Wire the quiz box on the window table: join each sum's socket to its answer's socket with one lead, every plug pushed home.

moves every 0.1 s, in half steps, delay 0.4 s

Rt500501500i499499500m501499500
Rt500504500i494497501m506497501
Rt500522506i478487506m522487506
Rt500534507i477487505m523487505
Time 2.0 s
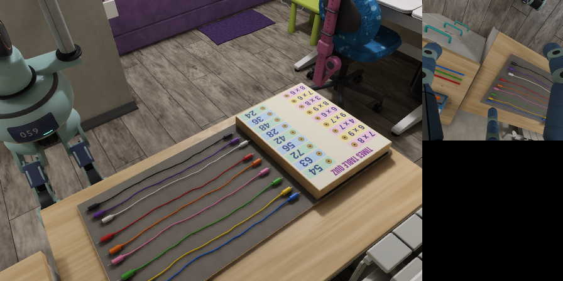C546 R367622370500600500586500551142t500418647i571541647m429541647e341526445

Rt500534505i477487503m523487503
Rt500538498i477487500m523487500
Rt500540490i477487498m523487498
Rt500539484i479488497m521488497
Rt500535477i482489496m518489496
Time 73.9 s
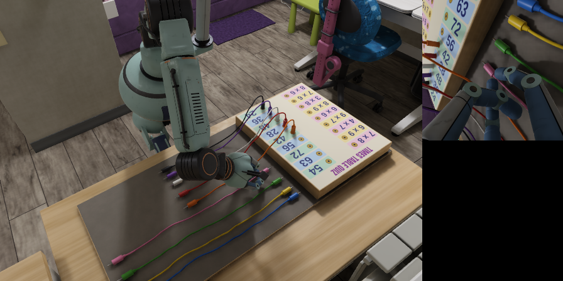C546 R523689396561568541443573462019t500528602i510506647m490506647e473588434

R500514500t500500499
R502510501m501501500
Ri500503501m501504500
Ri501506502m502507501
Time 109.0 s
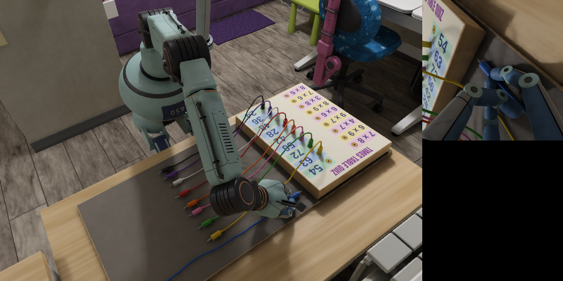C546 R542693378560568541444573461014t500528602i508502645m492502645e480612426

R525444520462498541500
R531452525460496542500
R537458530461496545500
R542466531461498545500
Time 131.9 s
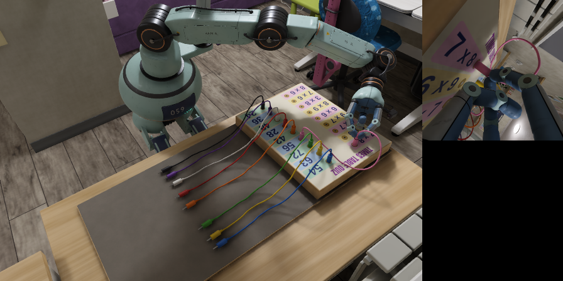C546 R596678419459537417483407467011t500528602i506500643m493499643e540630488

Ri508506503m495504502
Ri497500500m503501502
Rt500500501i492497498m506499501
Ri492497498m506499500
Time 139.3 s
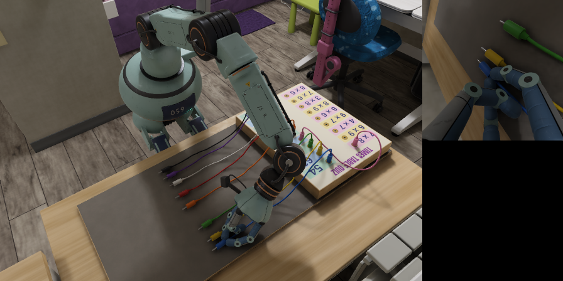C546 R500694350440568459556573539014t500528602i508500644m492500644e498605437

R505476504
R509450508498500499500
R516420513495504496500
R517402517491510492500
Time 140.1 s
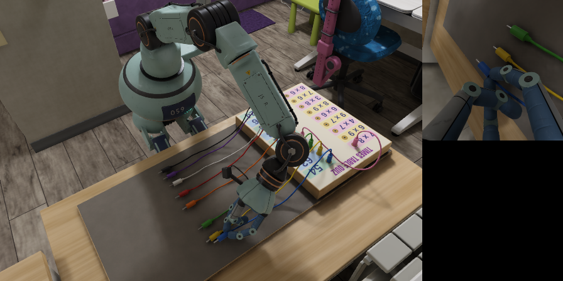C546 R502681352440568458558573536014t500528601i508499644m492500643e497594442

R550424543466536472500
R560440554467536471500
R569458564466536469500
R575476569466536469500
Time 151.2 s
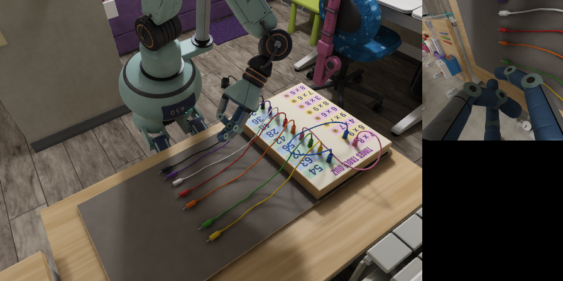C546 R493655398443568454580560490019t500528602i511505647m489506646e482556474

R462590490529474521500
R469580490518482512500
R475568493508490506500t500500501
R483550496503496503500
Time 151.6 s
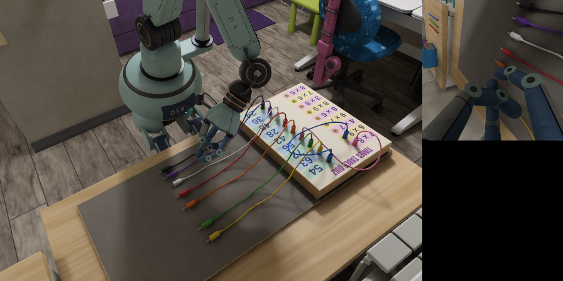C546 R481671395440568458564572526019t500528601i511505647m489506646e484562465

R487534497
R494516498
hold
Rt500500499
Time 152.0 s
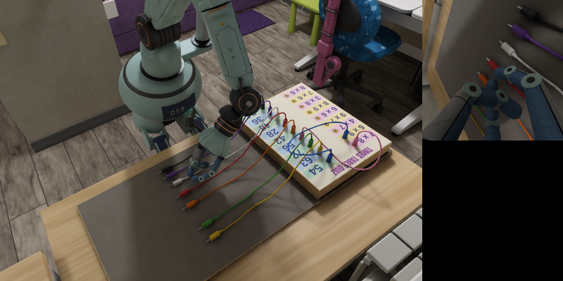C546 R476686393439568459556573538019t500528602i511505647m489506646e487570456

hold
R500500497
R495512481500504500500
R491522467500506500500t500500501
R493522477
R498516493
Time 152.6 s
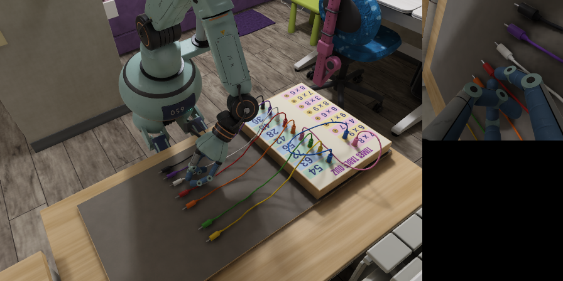C546 R475688393439568459556573538019t500528601i511505647m489506646e488571455

R500514500
R500512500
R500508500i499501500
R500506500t500500499i499504501m500503502
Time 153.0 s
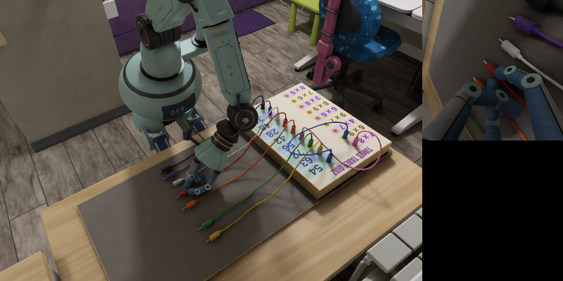C546 R474692388438568461557573537019t500528602i511505647m489506646e488576451

Ri498506501m500505502
Ri498509501m500507503
Ri497511501m499509503
Rt500500501i488502496m509501497
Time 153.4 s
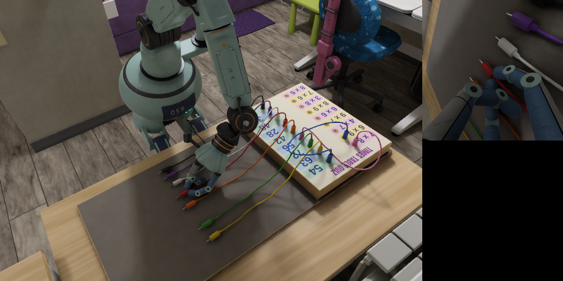C546 R474693388438568461557573537017t500528602i511503646m490504646e489577450

Ri483495489m515494489
Ri485495490m515494490
Ri487497492m514497491
Ri488500494m513500494
hold
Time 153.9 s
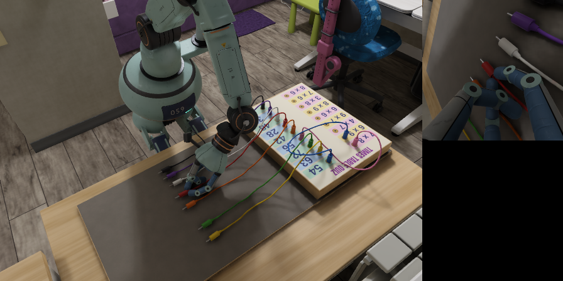C546 R474693388438568460557573537016t500528602i509504646m491504646e489577450

Rt500500499
hold
hold
hold
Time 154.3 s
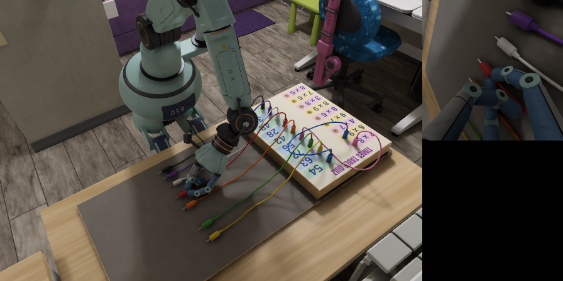C546 R474694388438568461557573537014t500528602i508502644m492501644e489577450

R504478501502500494500
R510450503506502487500
R516424505505504481500
R519408508502510478500
R524394509492522475500
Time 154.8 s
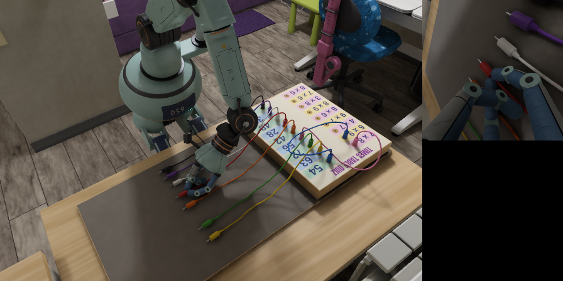C546 R474692388439569461558572537014t500528601i508502644m492502645e488575451

R525394510482534475500
R531398512475540477500
R539410516474542479500
R554422523471544479500
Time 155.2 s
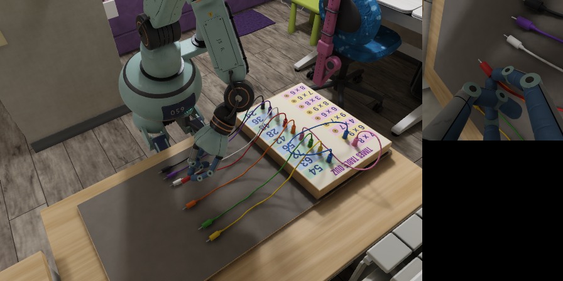C546 R479673390448578465572562531014t500528601i508502644m492502645e480562463

R564436529472544480500
R578454535472542480500
R584470540474542479500
R585486541474542479500
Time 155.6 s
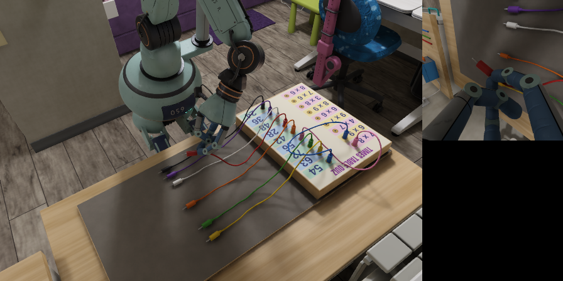C546 R487653394451580464586550494012t500528601i506503644m494502644e476554474

R590496542472544477500
R592500542472544477500
R590500542472542477500
R590502542473542476500
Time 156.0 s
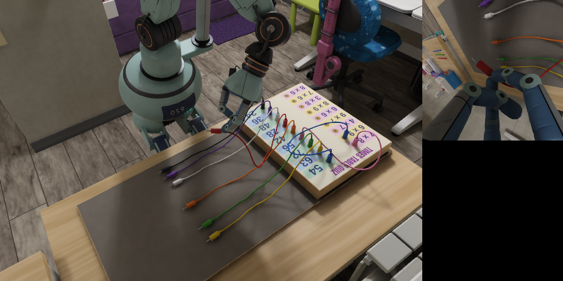C546 R505646402453580463585531458012t500528601i506503644m494502644e479554477

R591502543473542476500
R590502542473542476500
R591500543473542476500
R588500543473542476500
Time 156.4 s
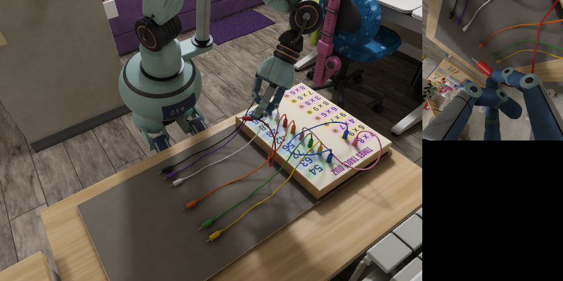C546 R525645411454580461569505428012t500528601i506503644m494502644e488558477

R588502543475542474500
R590502542475542474500
R590500542475542474500
R591500543475542474500
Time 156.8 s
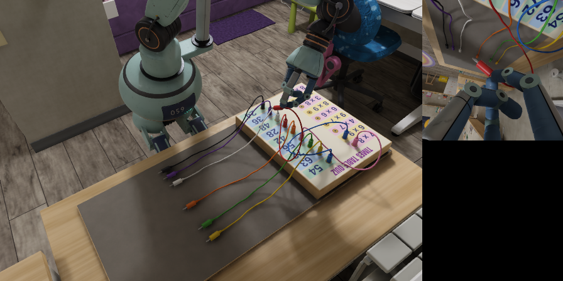C546 R545645421455579459542478412012t500528601i506503644m494502644e499564479

R590502542475542474500
R588502541475542474500
R590504542475542474500
R590514542475542474500
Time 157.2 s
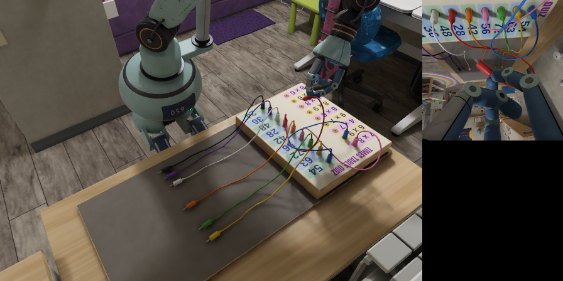C546 R565645430457580457506456411012t500528601i506503644m494502644e512573481

R587530539476540475500
R572562532479534478500
R548590521481526485500
R514596496483514496500
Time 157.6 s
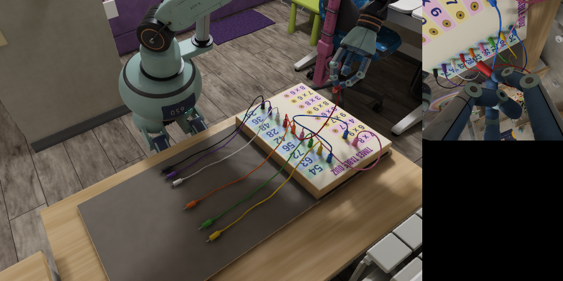C546 R585646439459580456469442425012t500528601i506503644m494502644e527589486

R485586475485504506500
R468558461485500509500
R464528458487498510500
R471510466491498508500
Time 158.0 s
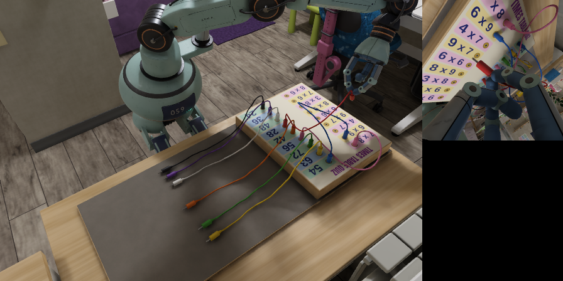C546 R595663443458577453449437442012t500528601i506503644m494502644e537609490

R479504478493500505500
R489500488
hold
hold
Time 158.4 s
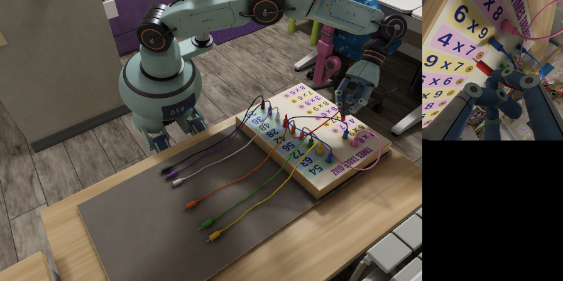C546 R588671435453569446454428448012t500528601i506503644m494502644e535608486

hold
hold
R500504503489498514500
R500508503477498525500
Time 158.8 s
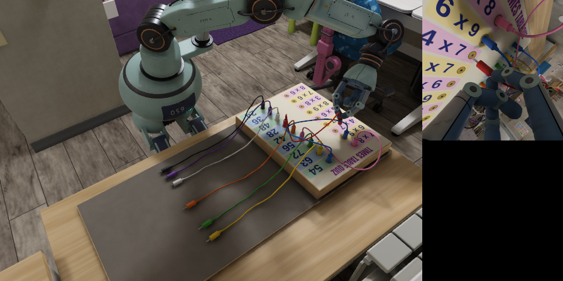C546 R587671433452568445454427449012t500528601i506503644m494502644e535607486

R502510504476498527500
R499508504478498524500
R497504503486498514500
R499502502
hold
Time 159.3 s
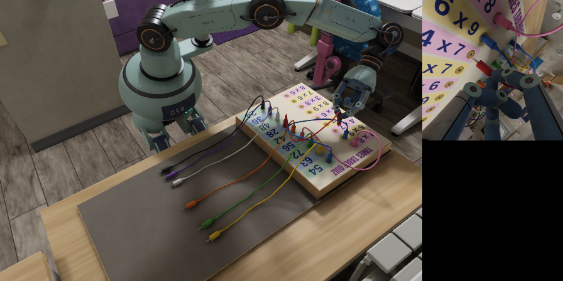C546 R587672434445556438464417457012t500528601i506503644m494502644e539618489

hold
R503508500497500503500
R502514501498500506500
R497516500
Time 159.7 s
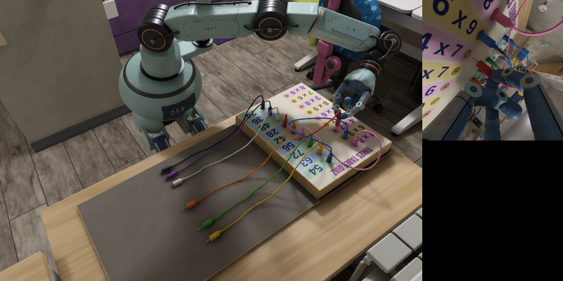C546 R586672434442547433471412463012t500528601i506503644m494502644e540623491

R491514495
R494512495
R498512499
R502508501
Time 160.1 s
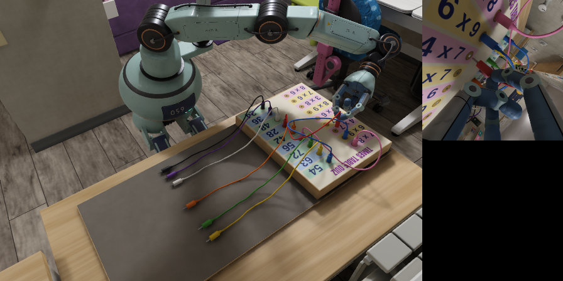C546 R587674434441544433473410464012t500528601i506503644m494502644e541627491

R502506501
hold
hold
R503510503
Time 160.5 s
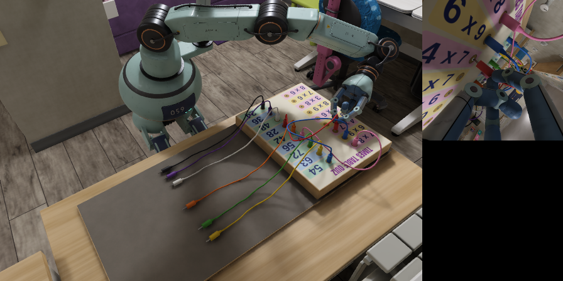C546 R586676434441544433474410465013t500528601i506505644m494504644e540626490

R505516504
R505520504
R503522503
R503522503t500500501i490492493m511493493
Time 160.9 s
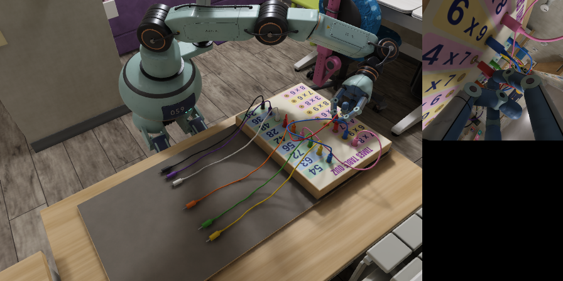C546 R586677434441544433473410465013t500528601i506505644m494505644e541627491

R503522503t500500499i490489493m511490493
R503520503
R503514500i490489493m511491492
R498502496
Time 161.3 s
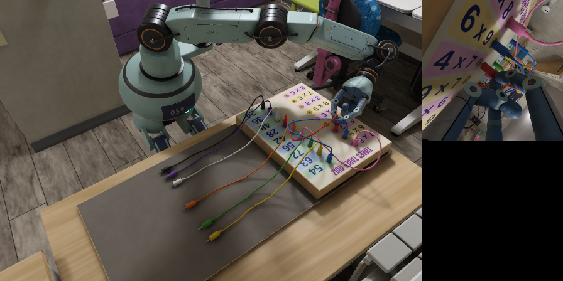C546 R587679435441544433473410465019t500528601i506512645m494510646e541632492

R495492493t500500501
R495492493
hold
hold
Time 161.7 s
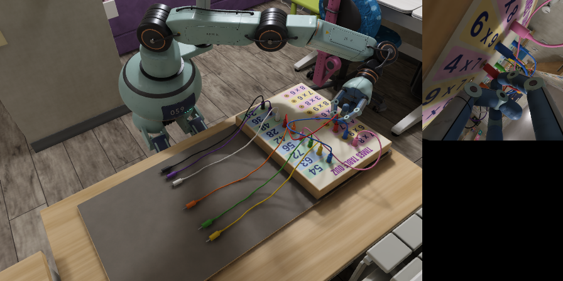C546 R587680435440544432474410465021t500528600i506513645m493510646e541632492

hold
R502508501
R502514501
R503520503
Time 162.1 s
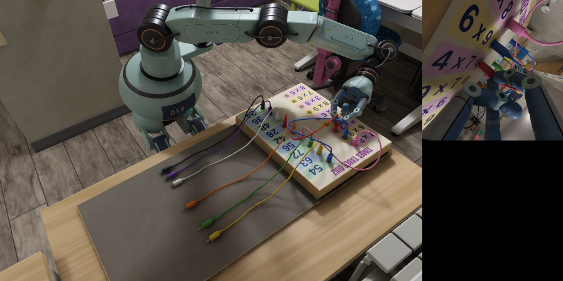C546 R586678434441544433474410465014t500528601i506507644m493504645e541629491

R502522501
hold
hold
hold
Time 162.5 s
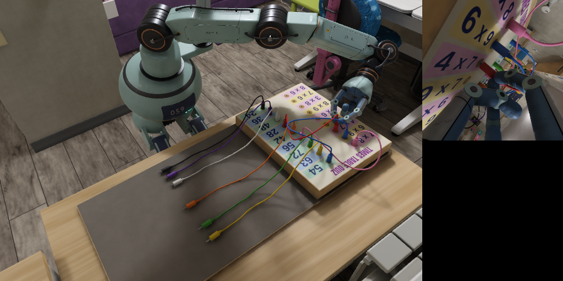C546 R587679435441544433473410465017t500528601i506510644m493507645e541632492

R501514498
R504512498
hold
hold
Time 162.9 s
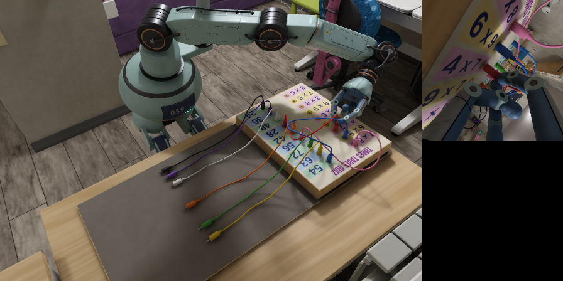C546 R587680435441544432474410465021t500528601i506513645m493511646e541633492

R500508500501498498500
hold
hold
R501498498
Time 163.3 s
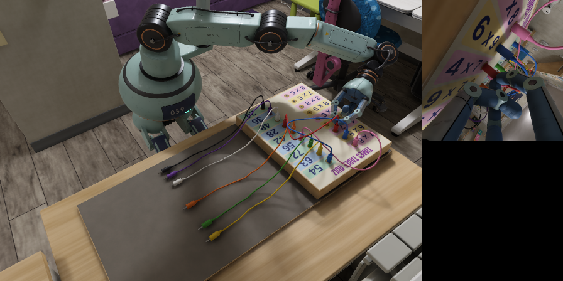C546 R587681435440544433474410465019t500528601i506511645m493509645e541635492

R501490498
R501490498
R502496501t500500501i490495494
Ri490498494m512498493
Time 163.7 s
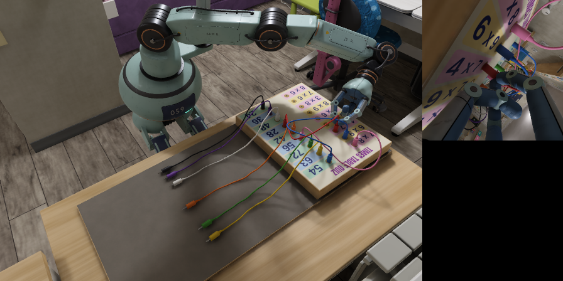C546 R587680435441544432474410465018t500528601i506511645m493509645e541633492

hold
Ri504502500m496502500
Rt500500499i507504500m493504500
Ri509505499m490505499
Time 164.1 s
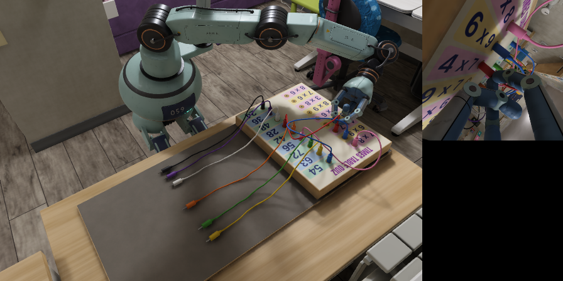C546 R587679435441544432473410464013t500528602i506505644m493504645e541631492

Ri504501501m495503501
Ri500498502m501500502
Ri497497502m504498502
Rt500500501i497497502m504498501
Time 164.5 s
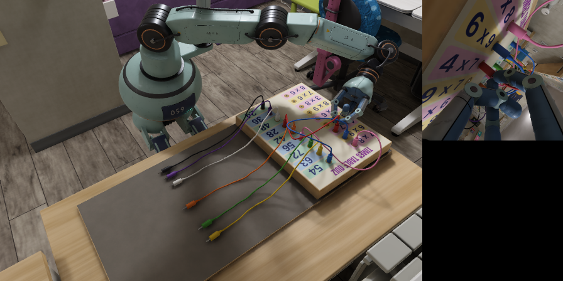C546 R587679435441544432473410464019t500528602i510508643m489506644e541631492

hold
hold
hold
R508480509507500495500
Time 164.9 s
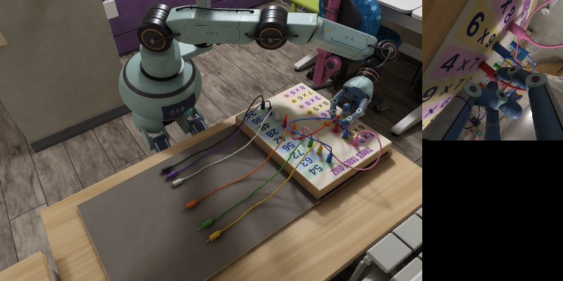C546 R587679435441544432473410464021t500528601i511507645m488507646e541631492

R515458517513500490500t500500499
R508430512520498488500
R496412499525494492500
R477404481532486502500
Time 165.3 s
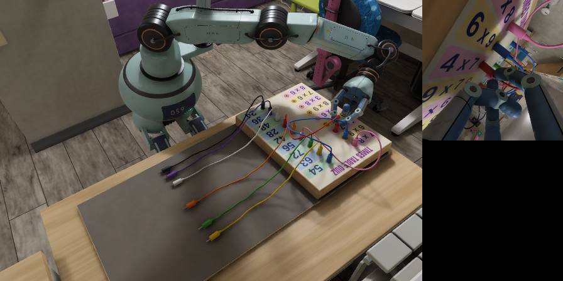C546 R588679435441545433473411464019t500528602i510506646m489506646e541630492

R461412468537476515500
R450436457537472525500t500500501
R444458452534470528500
R439474445534468528500
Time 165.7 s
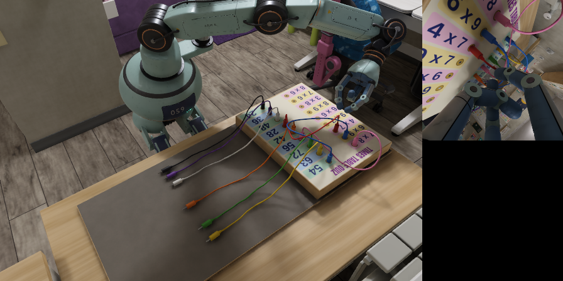C546 R587660436448560440472421445019t500528601i510506646m489506646e536608489

R435486444534466528500
R433494443534466528500
R433496443534466528500t500500499
R436498443533466526500
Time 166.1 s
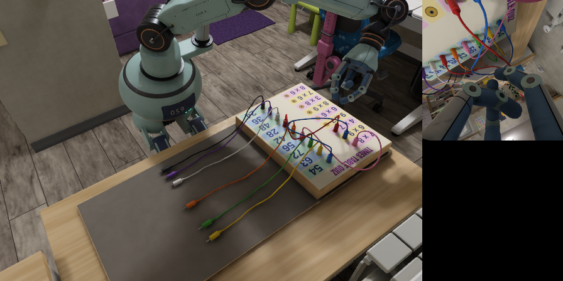C546 R577650427449565444497434425019t500528602i510506646m489506646e526590482

R435500444533466526500t500500499
R433500443533464526500
R433498443534464525500
R433498443534464525500t500500501
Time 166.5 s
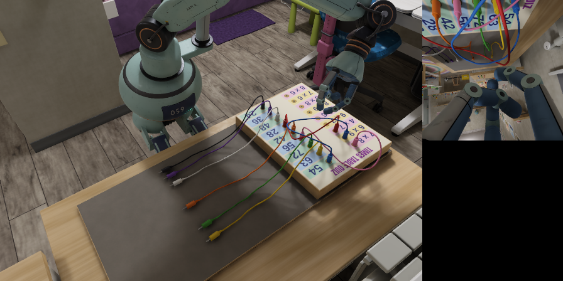C546 R562649415448568448530458414019t500528602i510506646m489506646e516580476

R434500441532464524500
R434500441532462524500
R435498444532462524500
R433498443534462522500
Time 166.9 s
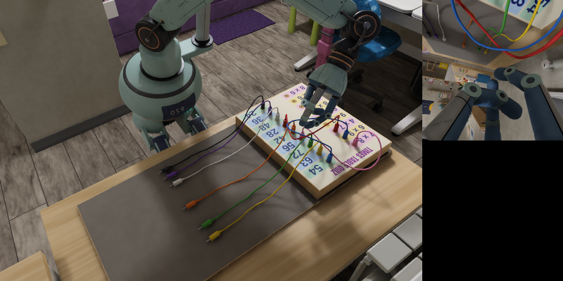C546 R547649402448571452558488420019t500528601i510506646m489506646e507575470

R435500444534462522500t500500499
R435504444532462521500
R436508443532462521500
R435516444532460521500
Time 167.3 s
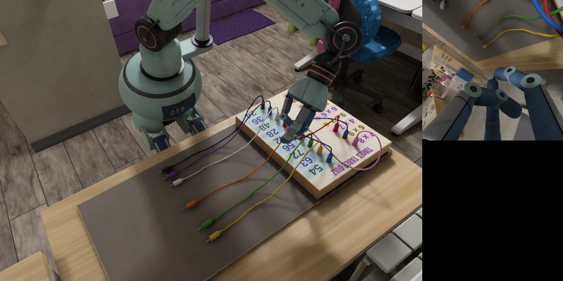C546 R533649390448573456578519440019t500528602i510506646m489506646e499572465

R439528448532460521500
R444542452532460521500t500500501
R448554456530460520500
R456564462530458520500
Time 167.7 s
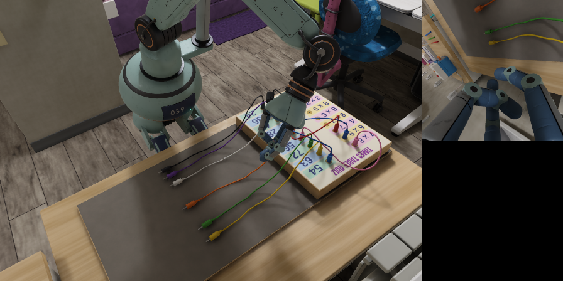C546 R518651377449576460586543472019t500528601i510506646m489506646e494571460

R464572471530460520500
R469584475525464523500
R472588477515470525500t500500499
R478580482505482522500
